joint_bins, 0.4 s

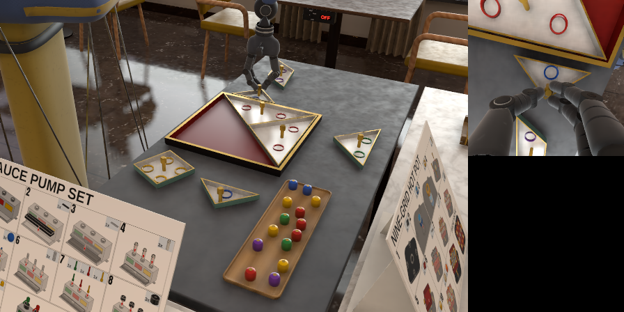R joints 83 13 -111 102 -69 -11 12, 623 72 53, -1 0 -100, -97 25 1, 6, tips 0 -14 177, 15 15 178, -15 14 178. Torso joints 829. Base. Camera 590 -1496 737, -3 85 -53, 100 5 2

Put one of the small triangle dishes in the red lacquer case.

127 128 127 127 129 127 127 0 128 131 127 128 126 127 128 126 127 128 128 128 128
